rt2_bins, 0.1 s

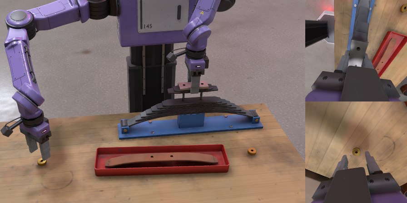R 484 -487 56, 0 0 -100, 74 68 0, 54. L 372 61 182, -1 0 -100, 100 -6 -1, 40. Base. Camera 1517 -308 894, -82 16 -55, 19 98 0

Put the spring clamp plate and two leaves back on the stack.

0 128 128 128 128 128 128 109 128 128 126 128 128 128 175 128 128 128
